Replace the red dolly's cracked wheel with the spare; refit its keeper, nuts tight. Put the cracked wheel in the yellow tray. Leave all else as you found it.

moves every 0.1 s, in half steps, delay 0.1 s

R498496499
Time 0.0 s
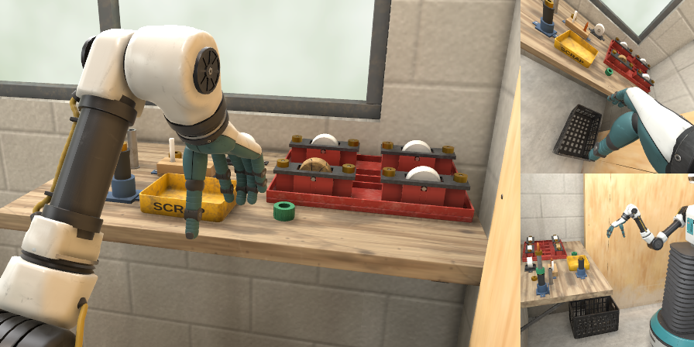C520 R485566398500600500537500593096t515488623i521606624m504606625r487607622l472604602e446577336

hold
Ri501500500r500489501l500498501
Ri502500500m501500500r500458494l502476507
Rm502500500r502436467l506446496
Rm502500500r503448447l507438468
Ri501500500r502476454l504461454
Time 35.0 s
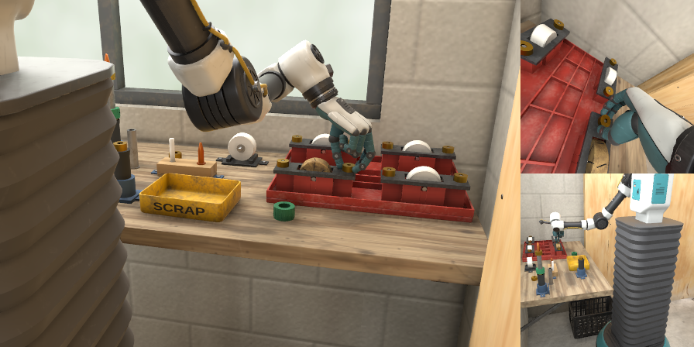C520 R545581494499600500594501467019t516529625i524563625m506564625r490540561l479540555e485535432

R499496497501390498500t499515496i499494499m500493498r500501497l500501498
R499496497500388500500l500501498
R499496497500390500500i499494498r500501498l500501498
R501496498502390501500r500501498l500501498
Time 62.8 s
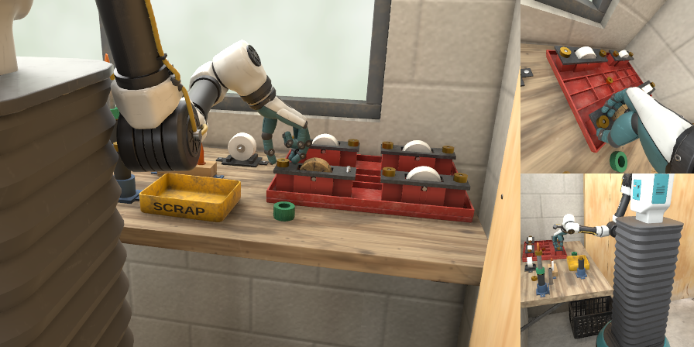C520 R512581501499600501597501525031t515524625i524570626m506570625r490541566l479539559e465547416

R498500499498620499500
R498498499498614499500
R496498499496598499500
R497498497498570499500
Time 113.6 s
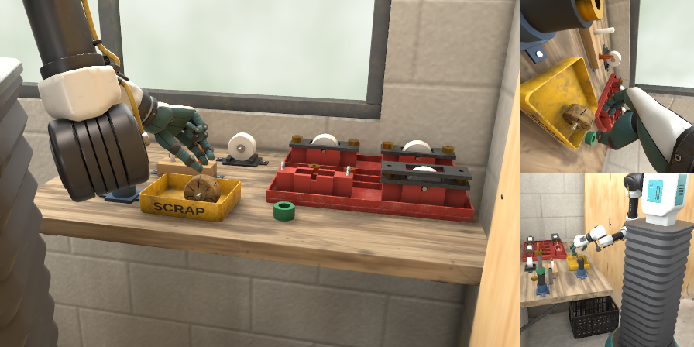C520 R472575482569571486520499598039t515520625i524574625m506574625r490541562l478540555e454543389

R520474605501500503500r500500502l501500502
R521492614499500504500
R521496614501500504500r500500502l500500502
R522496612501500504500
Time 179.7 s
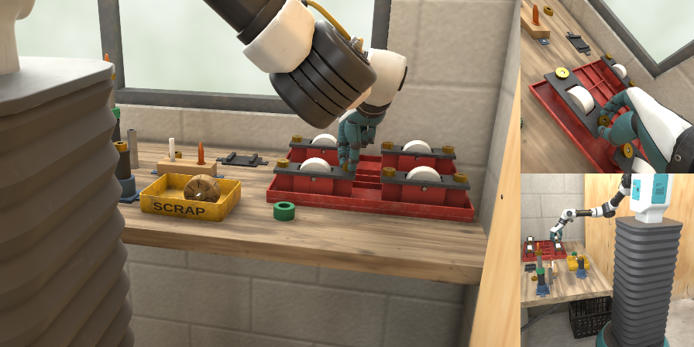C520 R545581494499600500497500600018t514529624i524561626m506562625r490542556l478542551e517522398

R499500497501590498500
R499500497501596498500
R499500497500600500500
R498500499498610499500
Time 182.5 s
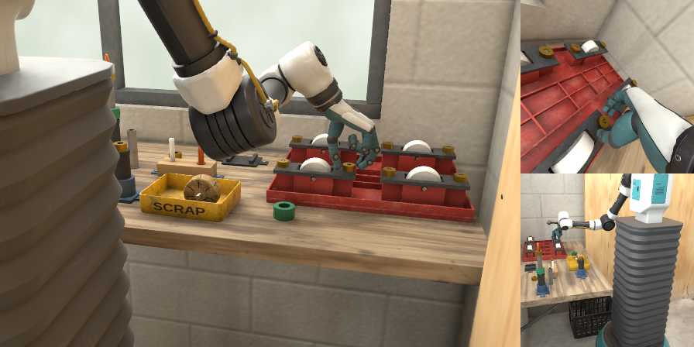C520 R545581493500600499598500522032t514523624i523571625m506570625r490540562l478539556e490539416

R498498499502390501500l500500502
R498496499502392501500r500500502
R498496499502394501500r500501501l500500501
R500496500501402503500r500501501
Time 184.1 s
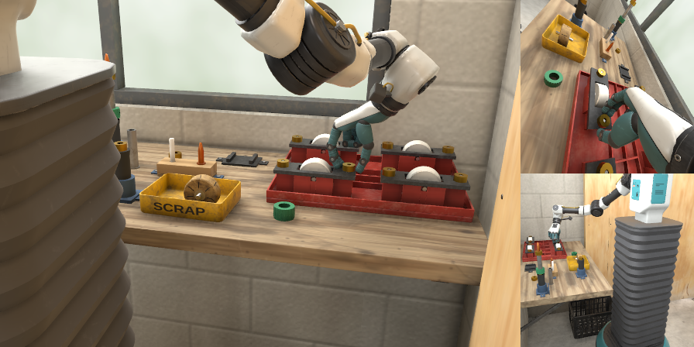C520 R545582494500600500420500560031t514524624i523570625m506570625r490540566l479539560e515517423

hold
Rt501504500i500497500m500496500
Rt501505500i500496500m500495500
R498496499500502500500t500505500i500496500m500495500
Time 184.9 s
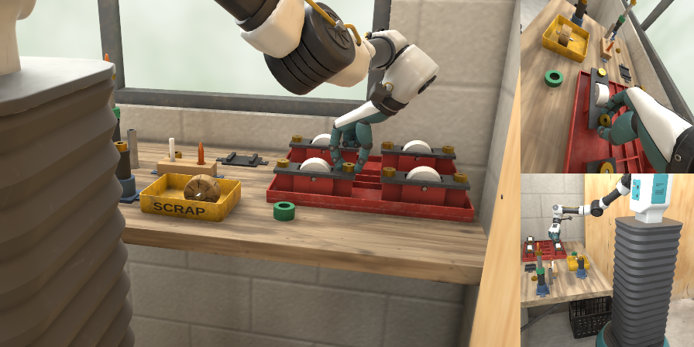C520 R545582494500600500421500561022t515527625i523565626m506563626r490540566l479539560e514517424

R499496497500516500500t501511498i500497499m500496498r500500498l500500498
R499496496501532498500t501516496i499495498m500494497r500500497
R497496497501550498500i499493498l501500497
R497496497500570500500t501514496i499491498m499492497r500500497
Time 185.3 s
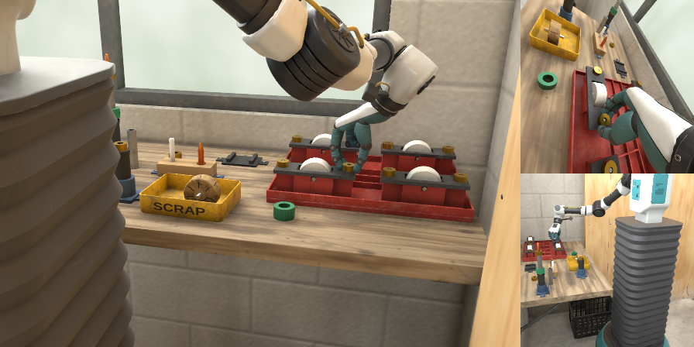C520 R546582494500600500431500572018t515530624i524564625m507563625r490540563l479539558e515518419

R497496497500582500500r500500497l501501498
R497496497500586500500t502514496l500500498
R496496499500584500500i498492497r500500497l500500498
R498496499500582500500
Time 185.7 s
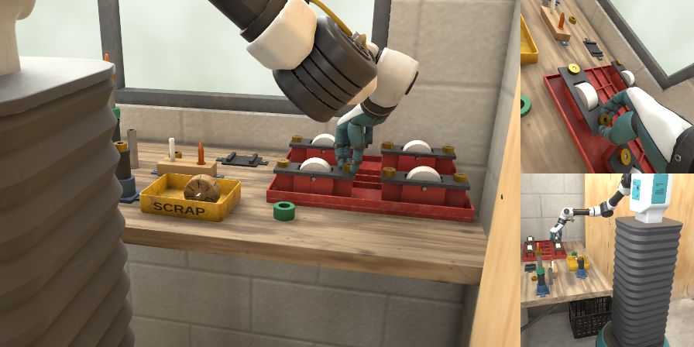C520 R545582493500600499477501597018t514530624i525564626m506563625r491540560l479540555e517521402

R498496499501582498500t503514496r500501497l500501498
R498496499501584498500
R497496501501588498500t502510498i499494499m500495498l500501498
R497496501500598500500r499501499l500501498
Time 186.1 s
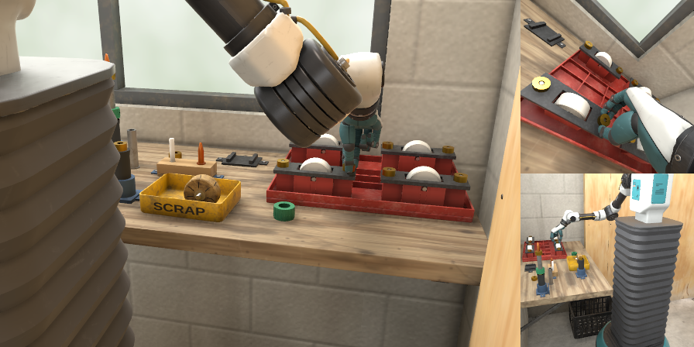C520 R545582493500600500531500595018t515530624i524564625m506562625r491541558l479541553e512527395

R497496501500608500500t503511497i499493498m500494498r499501499
R499496502500614500500t503514496m500493497
R499496502499614497500t503515495i498492497r500501499
R499496502499614497500
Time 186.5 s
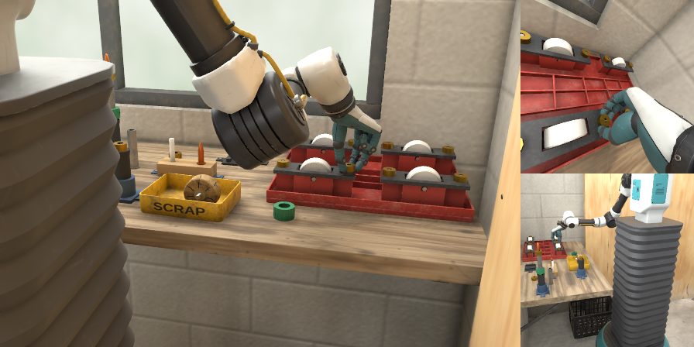C520 R545582493499600501586501552018t515529625i524563625m506562625r490542557l478541551e499537402

R497496501498614499500t503516495r500501499
R500496500498612499500m500494498
R500496500498612499500
R499496502498612499500
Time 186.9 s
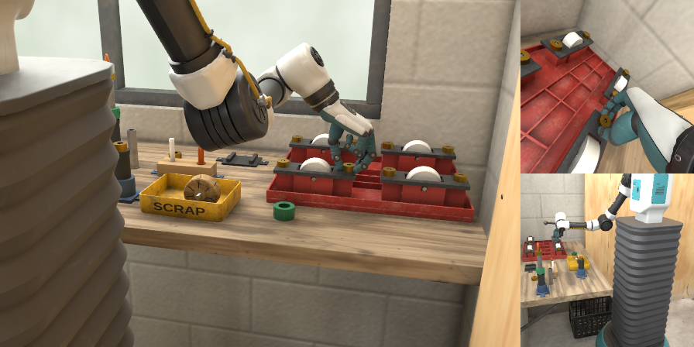C520 R545582493500600501598500479018t514529624i523562625m506561625r490543556l478541551e487539422

R499494502498608499500
R500494500497594501500
R498494499499572502500
R498494499500542500500
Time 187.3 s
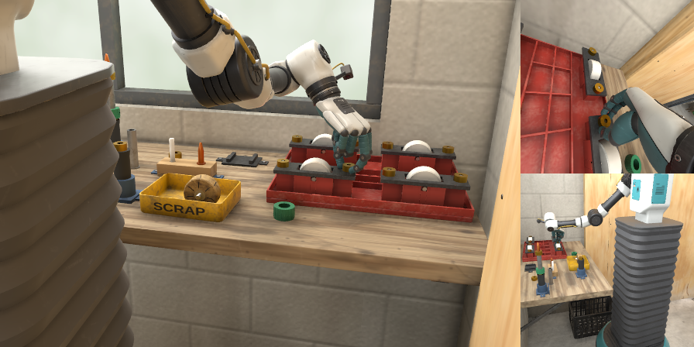C520 R545582493500600500564500423018t513529624i523562625m506562625r490543556l478541551e486528443

Rt506516496i499494498
hold
hold
hold
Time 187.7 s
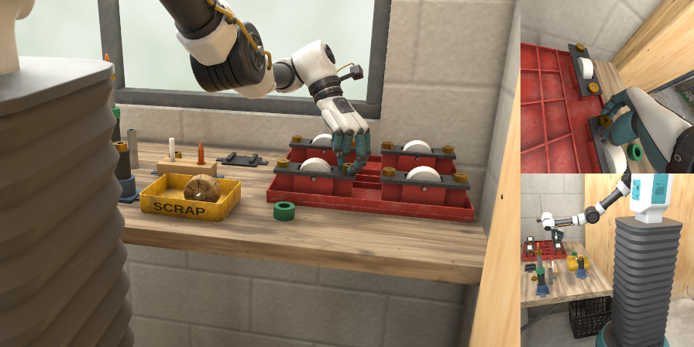C520 R545582493501600500554500416018t514529624i523563625m506562626r490543556l478541551e486523448

R501494498499496502500t502508498i499496499m500497498
R501492498499488502500t499500500i500499500m500499500
R501492498500462500500t500498500i500502500m500502500
R500492500502434501500t500496500i500504500m500504500
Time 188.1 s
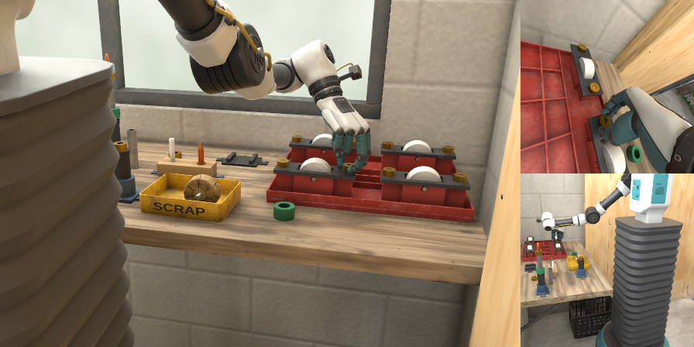C520 R545581494500600500558500419020t514528625i523564625m506563626r490543556l478541551e486524447

R499494497502410501500t501495500i500507500m500508500r500499502l500499501
R499494497500398500500i500505500m500507499r500497503l500499504
R497496497500390500500t501498500m500504500r500498506l500499503
R498496499500388500500r500499504l501499506
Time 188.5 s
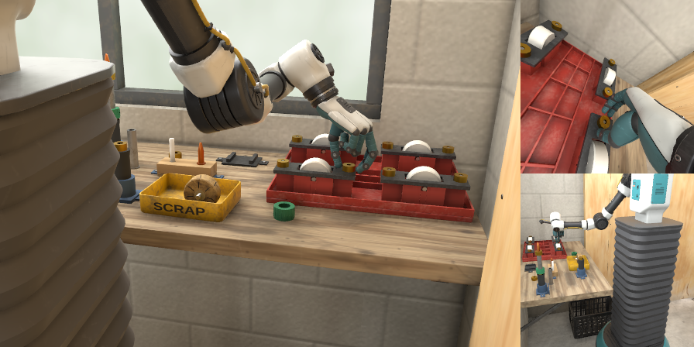C520 R546581494500600500594500466032t514523625i523570625m506571625r490540558l478540553e486535431

R498496499500390500500m500499500r500500503
R498496499500388500500r500500502
R498496499500390500500t500501500r500500502l500500502
R498496499502388501500r500500502
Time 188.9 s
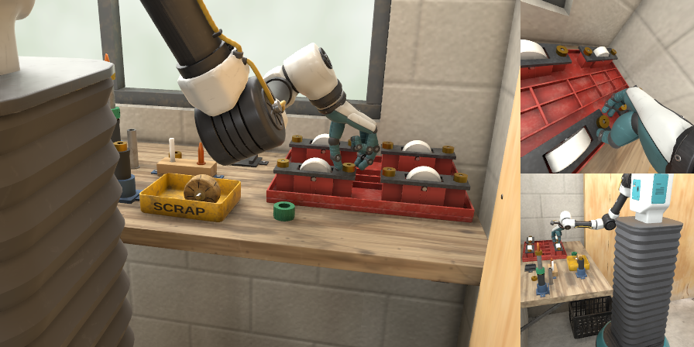C520 R546581494500600499592500539032t515523625i523570625m506570625r490540563l479540558e492539411

R498496499501392503500r500500502
R498496499501394503500r500500502
R498496499501404503500r500500502
R500496500502410501500
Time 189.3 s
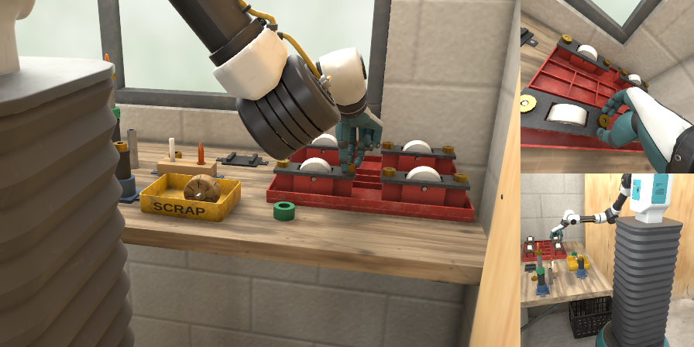C520 R545581493500600499543501590031t515524625i523570625m506570625r490540565l478540559e507532396

R500496500502416501500
R500498500501418503500
R500498500499420502500
R500498500499418502500
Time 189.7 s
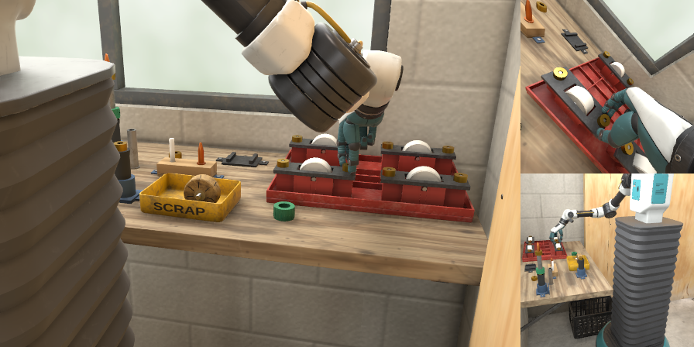C520 R545581493500600500488500599031t515524625i523570625m506570625r490540566l478540559e516523396

R499498502500416500500
R499498502500414500500
R497498501500416500500
R496496501499432502500
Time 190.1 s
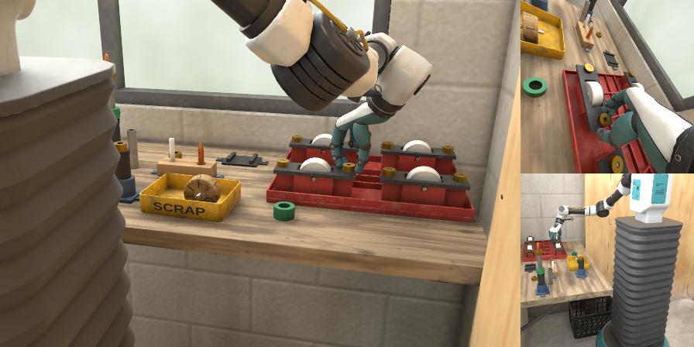C520 R546582493501600500437501578031t515524625i523570625m506570625r490540566l478540559e517520411

R494496500500460500500
hold
R498496495500498500500
hold
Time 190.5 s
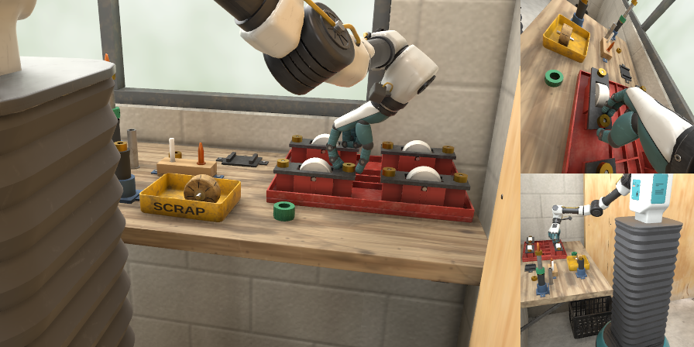C520 R545582494500600500420500560031t515524625i523570625m506570625r490540566l478540559e514517424

hold
Rt500504500i500497500m500496500
Rt500506500i500496500m500495500
R496496499501502498500m500495500
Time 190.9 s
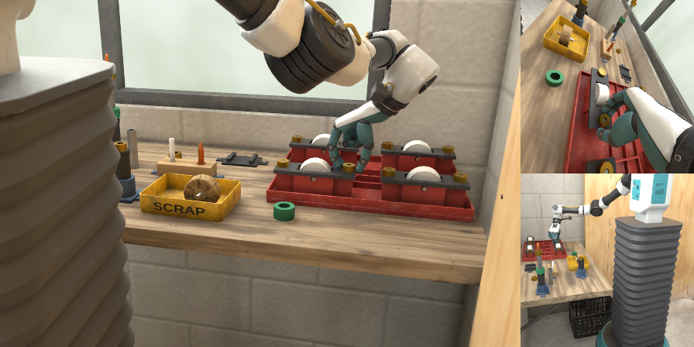C520 R546582494500600500420500561028t515526625i523568625m506568625r490540566l478540559e514517424

Rt500505500i500496500m500495500
Rt500500499i500496500m500495500
R496496499500502500500i500501500m500495500
R496496499500508500500t500505499i500499500m500499499
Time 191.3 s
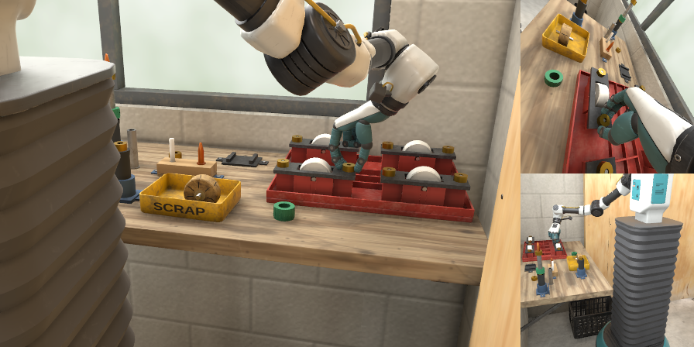C520 R546581494500600500421500561021t515528625i524565626m506563626r490540566l478540559e515517423

R497496497500516500500t501512498i499497499m500498498r500500498l500500499
R499496496500532500500t501514497i499495499m500497498r500500497l501500497
R497496497500550500500t501510498i500497499
R497496497500570500500t502510497i500496498r500500497
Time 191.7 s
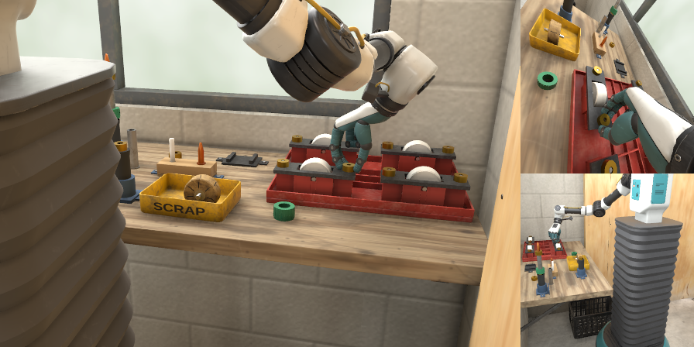C520 R546582494500600500431500572019t514531624i523565625m506563625r490540564l479540557e515519419

R496496499500582500500r500500497l500500498
R496496499500586500500t503511497i499495499m500495498l500500498
R494496500503584499500t503512497i499494499m500494498r500500497l500500498
R496496501503584499500t504514496i499493498m500493497r500500497l500501498
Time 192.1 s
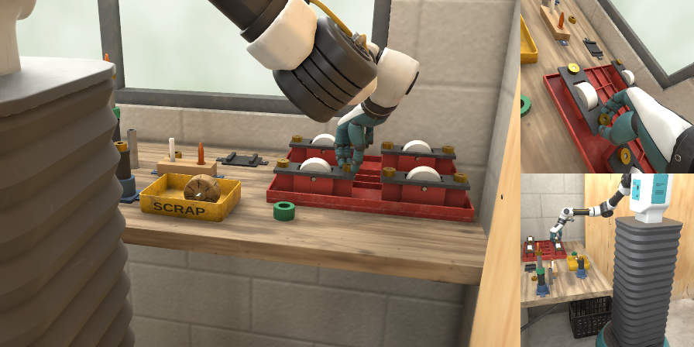C520 R546582493500600499477501597018t514531624i524565625m506563625r490540561l479540555e517521402

R496496501503584499500i499493498l500501498
R496496501500586500500r500501498l500501498
R495496502500590500500l500501498
R497496503500600500500
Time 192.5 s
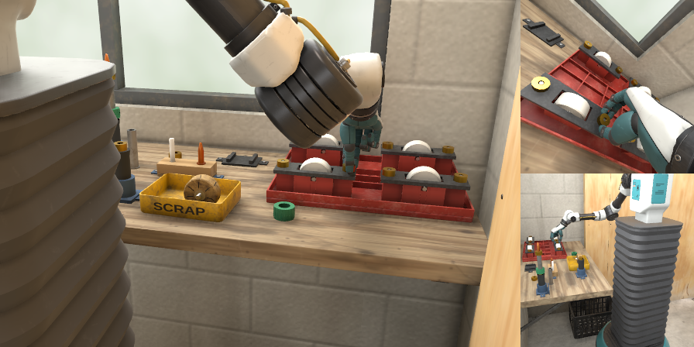C520 R545582493500600500532500595018t514531624i524565625m506563625r490540558l478541552e512527394

R497496503501610498500t505514496r499501499
R497496503499614497500
R499496504499614497500
R499496504498614499500m500495498r500501499
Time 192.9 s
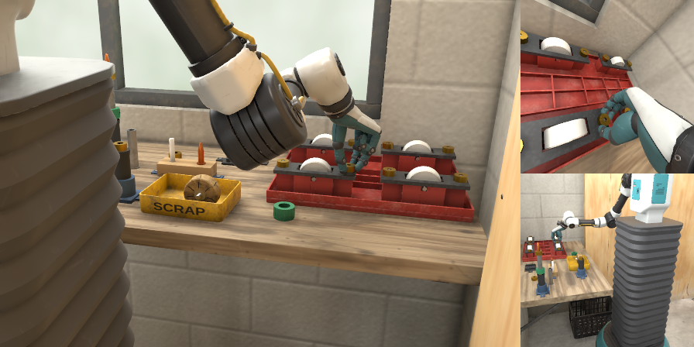C520 R545582493499600501587500550018t515531624i524565625m506562625r490541557l478542551e498537402

R499496504498614499500
R501496504498614499500
R501496504498612499500
R501496504498614499500
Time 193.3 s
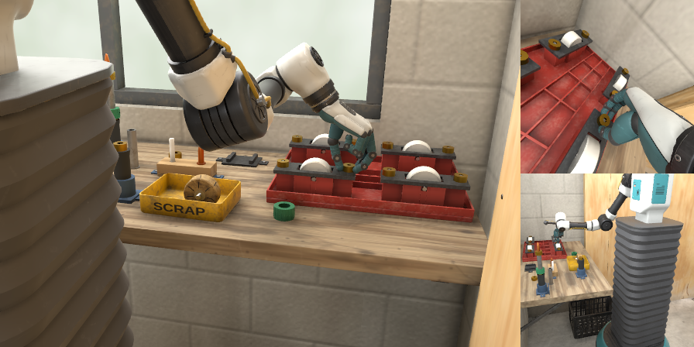C520 R545582493499600501597501477018t514530624i524564625m506562624r490542556l478542551e487539422

R501496503496606499500
R501496503496592499500
R500494500496568499500t508515496r500501499
R500494500498538499500
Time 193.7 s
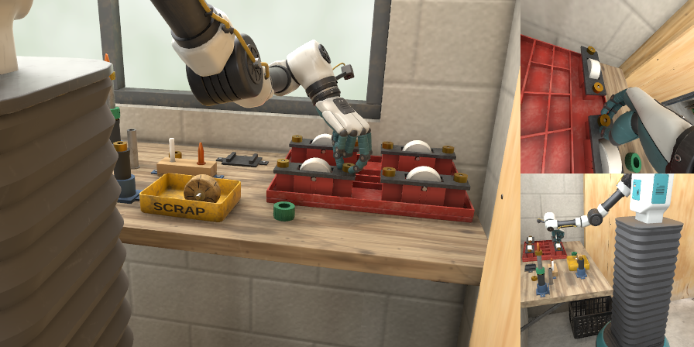C520 R545582494500600501563500422018t512530624i524564625m506563625r490542556l478542551e486528443

hold
hold
hold
R502494501500496500500t505509498i499497499m500497499
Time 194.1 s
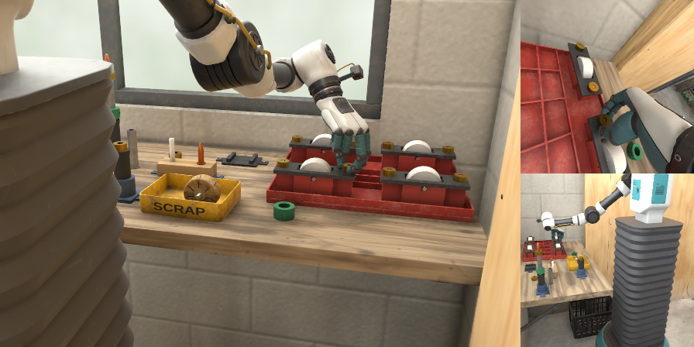C520 R545582493500600500554500416018t513530624i524564625m506563625r490543556l478542551e486523448

R502494501500488500500t500501500i500499500m500499500
R502492501500462500500t499498500i500502500m500502500
R502492501498434499500t500496500i500504500m500504500
R501492498498410499500t501496500i500505500m500505500
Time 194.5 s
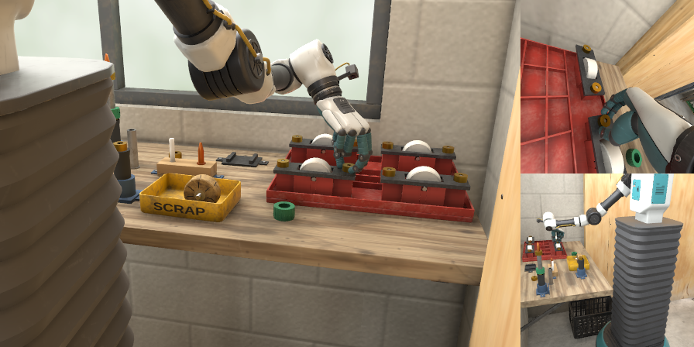C520 R545582494500600501566501425022t512528624i524565625m506565625r490543556l478542551e486526445

R497492497498396499500i500502500
R495494496500390500500m500502500
R497494497500390500500
R499496497500390500500t500499500m500501500r500499502l500499501
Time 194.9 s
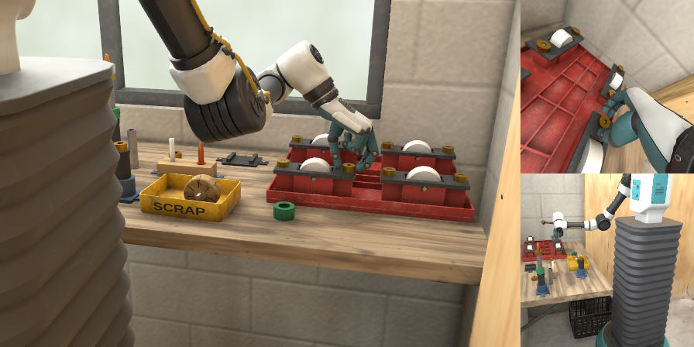C520 R546581494500600500599500485028t513525624i524568625m506568625r490543556l478542551e486537426

R498496499502390501500t501499500i500501500r500499503l501497503
R498496499502388501500r500498507l501498505
R497496501502390501500r500500505l500499503
R498496499502392501500t501500500r500499503l500500502
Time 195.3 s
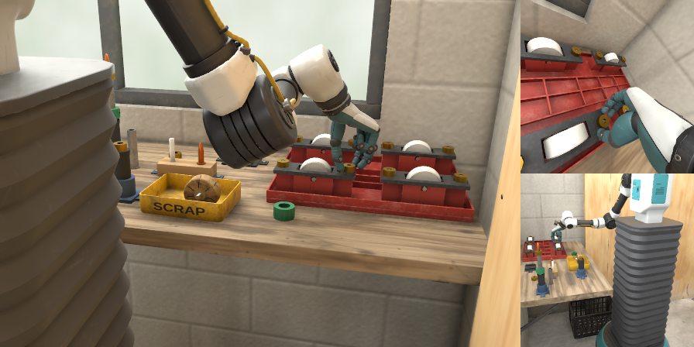C520 R545581493500600499583500556030t514524624i524569625m506569625r490541560l479539555e496538406

R498496499502396501500r500500502l500500502
R498496499502402501500r500500502
R499494502499410502500i500501500r500500502
R500496500499416502500r500500502l500500502
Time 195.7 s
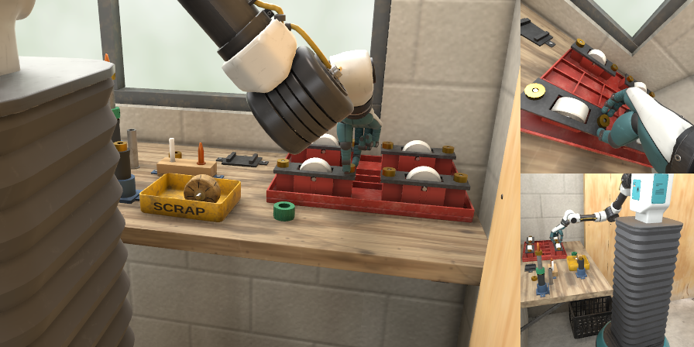C520 R545581493501600500529500596030t515524624i524569625m506569625r490541563l478539557e510529395

R501496503499420502500r500500502
R502498501501420503500r500500502
R500498500499418502500l501500501
R500496500500414500500
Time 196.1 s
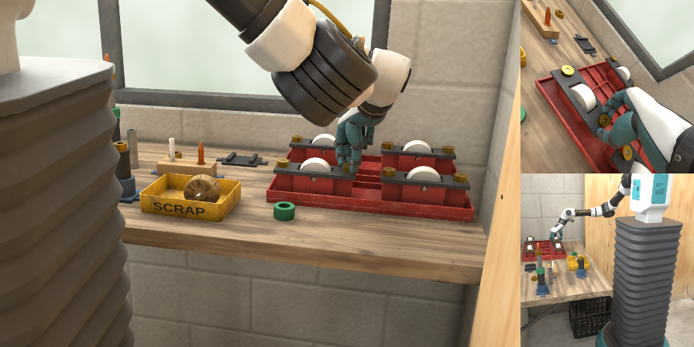C520 R545581493500600499475501597031t515524624i524570625m506569625r490541566l478539559e517522399

R497496501500414500500
R497498501502418501500
R494498500502432501500
R494496500500460500500
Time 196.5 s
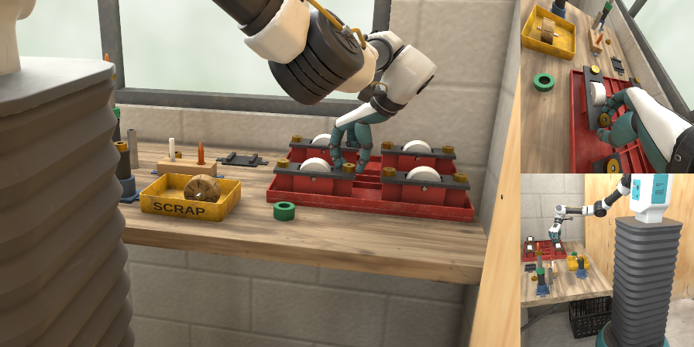C520 R546582494500600500428500569031t515524624i524570625m506569625r490541566l479539559e516519416

hold
hold
R499496496
hold
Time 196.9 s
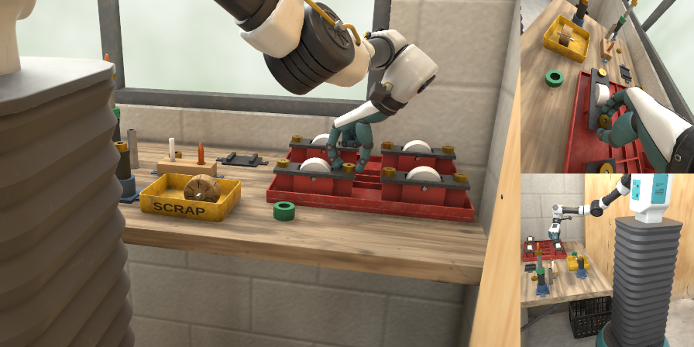C520 R545582494500600500420500560031t515524624i524570625m506569625r490541566l479539559e514517424

Rt500504500i500498500m500497500
Rt500505500i500497500m500495500
Rt500505500
R496496499500502500500t500505500i500497500m500495500
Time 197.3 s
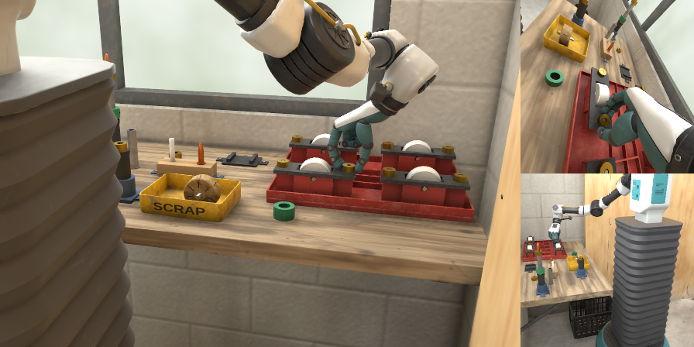C520 R546582494500600500420500561024t515528624i524568625m506566625r490541566l479539559e514517424

Rt500502500i500497500m500495500
Rt500499500i500497501m500495500
R499496497500502500500i500497501m500501500
R499496497500506500500i500496500
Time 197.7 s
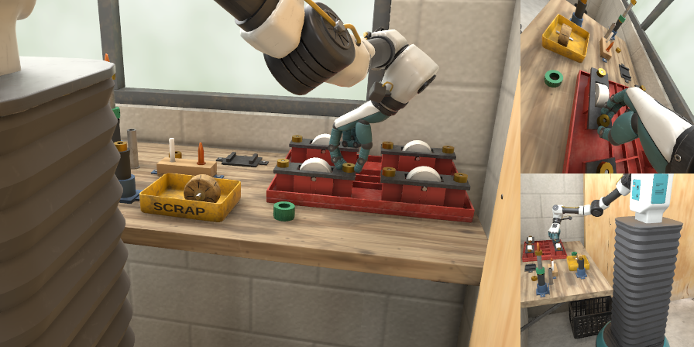C520 R545582494500600500421500561021t515528625i524565625m506563626r490541566l479539559e514517424

R499496497500512500500i500496500
R499496497501530498500t501507499i499496499m500495499r500500499
R499496497501548498500t501510497i499495498m500493498r500500497l500500498
R499498496500566500500t501511497i498494498
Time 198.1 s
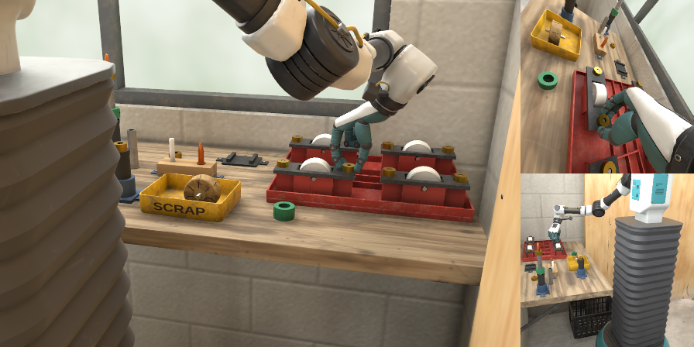C520 R546582494500600500430501571020t515528625i524564626m506563625r490541566l479539559e515518420

R499498496500580500500t501511497i498493498m500494498r500500497l501500497
R497496497500586500500t502512497i498492498m499493498r500500497l501501497
R497496497503586499500t502513497i499491497m499492497
R496496499503584499500r500500497l500500498
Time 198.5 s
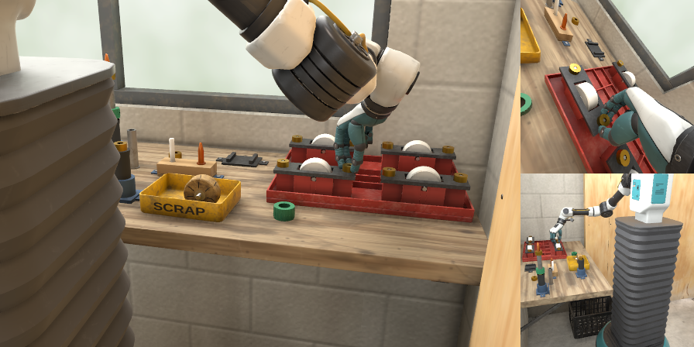C520 R546582494500600499474501597018t514530624i524564626m506562626r490541562l479540556e517521403

R496496499502582501500r500500497l500500498
R496496499500584500500t502514496l500500498
R496498499500586500500r500501497l500501498
R497498501499596497500
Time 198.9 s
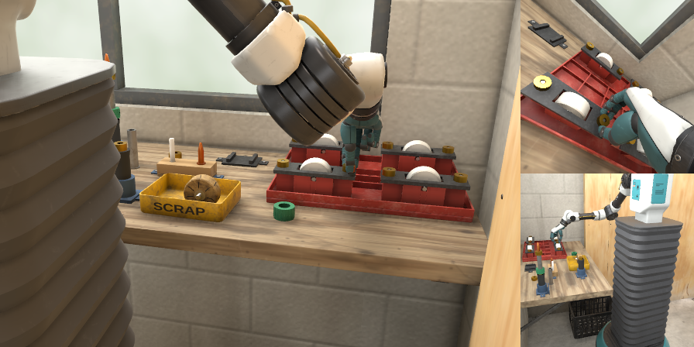C520 R546582493499600500529500596018t514530624i525564625m506562625r491541559l479540553e513526395

R497496501499606497500
R497496501501612498500r499501498l500501499
R497498501500614500500
R499496502500616500500
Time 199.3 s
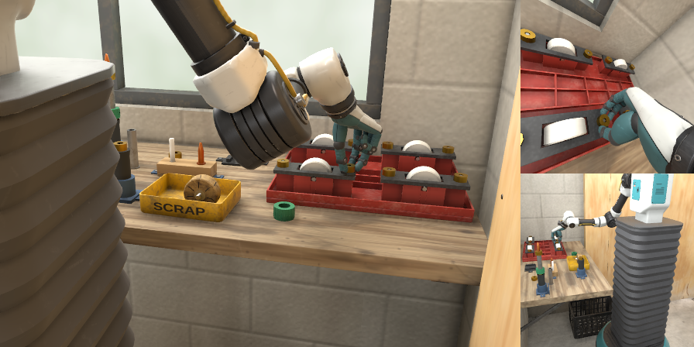C520 R545582493500600500578500563017t514530624i525563625m506561625r490542557l479541552e499537401

R499496502498614499500
R499496502498612499500
R499496502498612499500
R499496502498612499500t505515496r500501500
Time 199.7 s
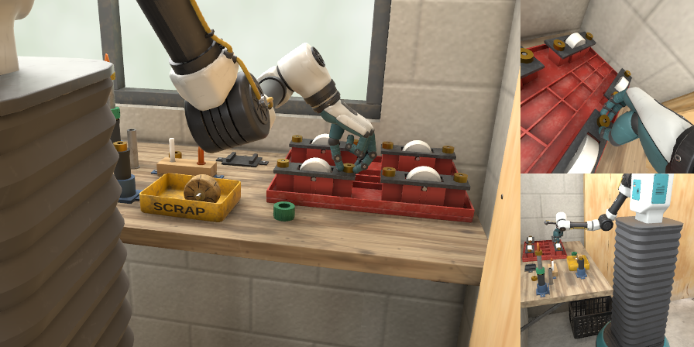C520 R545582493499600501599501483017t512529624i524562625m506560625r490542556l478541551e488539421

R499496502496612499500
R499496502496598499500
R497496501498578499500
R497496501498546499500t508516496i498495499
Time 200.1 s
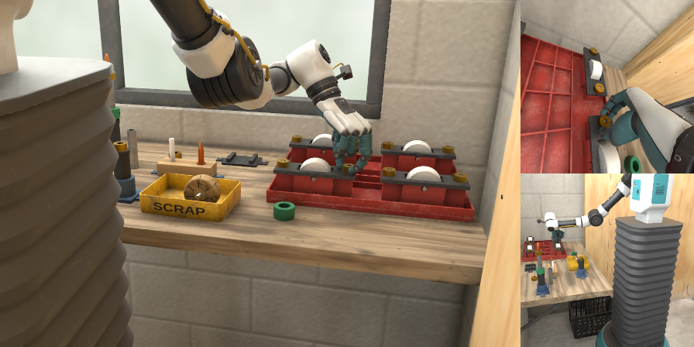C520 R545582493500600500565500424017t511529624i524562625m505561625r490543556l478541551e486529442

hold
hold
R500496500
Rt507514496i499493498
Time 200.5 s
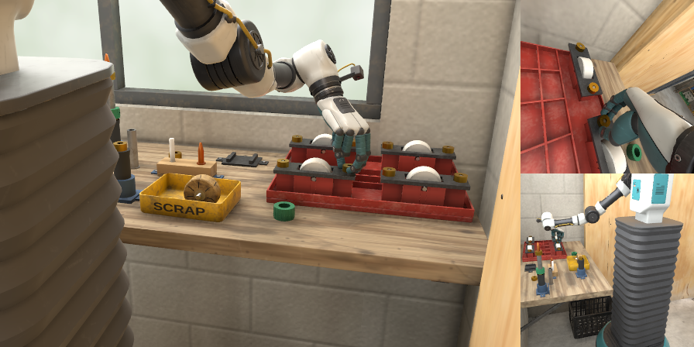C520 R545582493500600500554500416018t512529624i524563626m505561625r490543556l478541551e487523448

R500496500500498500500t503507499i500497499m500497499
R500494500501494498500t499500500i500501500m500501500
R500494500501474498500t500498500i500503500m500502500
R500494500500446500500t500496500i500505500m500504500
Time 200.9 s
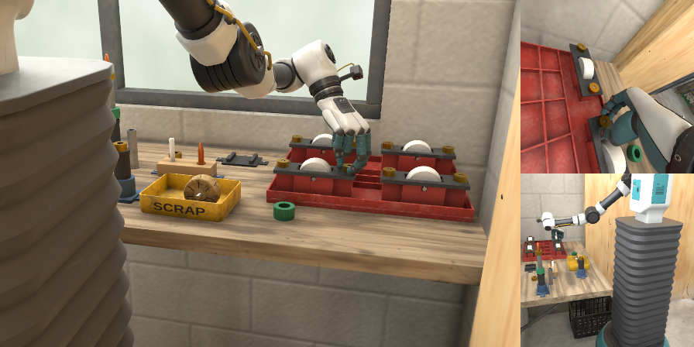C520 R545582493500600500557500418020t512528625i524564626m505562626r490543556l478541551e487524448

R498494499500420500500t502494500i500506500m500507500r500499502l500499502
R496492499500402500500t503495500m501508500r500497504l501497503
R497492497500392500500t502498500m501505500r500498506l500498505
R497494497500390500500t502501500m501501500r500499503l500499503
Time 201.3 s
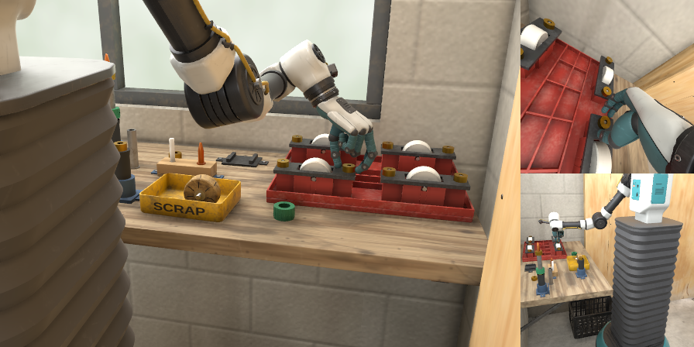C520 R546581494500600500592500460033t514522625i524570626m506570626r490541559l479539554e486534434

R499496497500390500500r500500502l500500502
R498496499500390500500r500500502l501500502
R498496499500390500500l501499502
R497496501502390501500r500500502l501500502
